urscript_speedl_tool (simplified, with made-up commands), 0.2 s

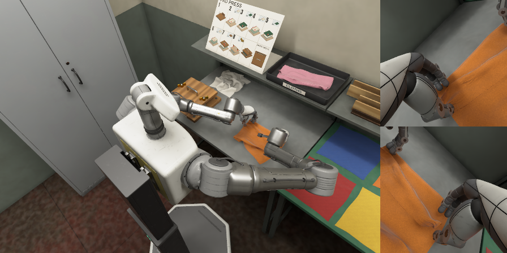R 321 1232 855, 0 100 0, 54 0 84, 36, tips 14 24 134, 25 77 135, 7 76 135, -11 43 71. L 188 1233 1029, -1 100 0, -87 -1 -50, 36, tips 14 -25 134, 25 -77 135, 7 -77 135, -11 -44 71. Base. Camera 2050, -10 76 64, 99 14 0

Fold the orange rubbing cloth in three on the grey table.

right: speedl(in_tool([0.001, 0.028, -0.041, 0.00, 0.00, 0.04]), a=5)
right: rq_move(166)
right: set_thumb([0.000, 0.000, 0.000])
right: set_index([0.000, 0.000, 0.000])
right: set_middle([0.000, 0.000, 0.000])
right: set_ring([0.000, 0.000, 0.000])
left: speedl(in_tool([0.003, -0.010, -0.041, 0.00, 0.00, -0.08]), a=5)
left: rq_move(165)
left: set_thumb([0.000, 0.000, 0.000])
left: set_index([0.000, 0.000, 0.000])
left: set_middle([0.000, 0.000, 0.000])
left: set_ring([0.000, 0.000, 0.000])
set_base([0.000, 0.000, 0.00])
